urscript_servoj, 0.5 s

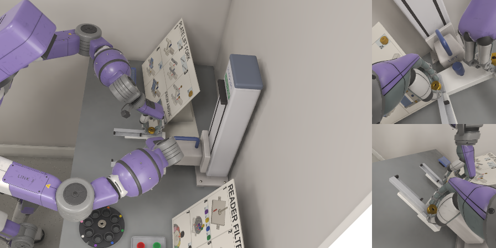R joints 113 23 -79 63 113 -77 -67, 579 -34 905, 0 0 -100, -21 98 0, 22, tips 15 28 124, 23 65 125, 6 65 125, -10 40 66. L joints 110 39 -80 107 47 -84 74, 579 106 906, 0 -1 -100, -99 -11 0, 23, tips 15 -27 125, 24 -65 125, 6 -66 125, -10 -40 66. Torso joints 365. Base. Camera 503 -811 2026, 14 64 -76, 99 -5 14
servoj([1.9673, 0.4059, -1.3830, 1.0961, 1.9782, -1.3451, -1.1617]) # right
rq_move(195) # right
set_thumb([0.015, 0.028, 0.124]) # right
set_index([0.023, 0.065, 0.125]) # right
set_middle([0.006, 0.065, 0.125]) # right
set_ring([-0.010, 0.040, 0.066]) # right
servoj([1.9147, 0.6745, -1.4030, 1.8631, 0.8200, -1.4607, 1.2914]) # left
rq_move(194) # left
set_thumb([0.015, -0.027, 0.125]) # left
set_index([0.024, -0.065, 0.125]) # left
set_middle([0.006, -0.066, 0.125]) # left
set_ring([-0.010, -0.040, 0.066]) # left
set_torso([0.365])
set_base([0.000, 0.000, 0.0000])

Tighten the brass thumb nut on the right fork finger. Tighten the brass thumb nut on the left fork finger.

servoj([1.9684, 0.4594, -1.4092, 1.1997, 1.9411, -1.2364, -0.9982]) # right
rq_move(251) # right
set_thumb([0.018, 0.059, 0.112]) # right
set_index([0.022, 0.048, 0.119]) # right
set_middle([0.005, 0.051, 0.119]) # right
set_ring([-0.010, 0.040, 0.062]) # right
servoj([1.9081, 0.7059, -1.3975, 1.8618, 0.8556, -1.3678, 1.1441]) # left
rq_move(250) # left
set_thumb([0.018, -0.056, 0.114]) # left
set_index([0.021, -0.051, 0.121]) # left
set_middle([0.006, -0.054, 0.120]) # left
set_ring([-0.010, -0.040, 0.061]) # left
set_torso([0.366])
set_base([0.000, 0.000, 0.0001])
